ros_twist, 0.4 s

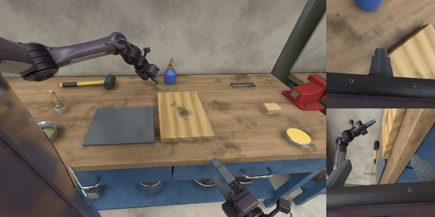R 423 -101 63, 42 91 -5, 21 -16 -96, 110. L 669 365 86, 57 -19 -80, 10 -95 29, 0. Camera 143 -124 502, 58 49 -64, 66 -75 2

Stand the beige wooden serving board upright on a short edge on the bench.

right_twist: {linear: {x: -0.006, y: -0.019, z: -0.105}, angular: {x: 0.40, y: 0.44, z: -0.46}}
right_gripper: {position: 0.110}
left_twist: {linear: {x: 0.043, y: -0.012, z: -0.029}, angular: {x: -0.01, y: 0.01, z: 0.03}}
left_gripper: {position: 0.000}
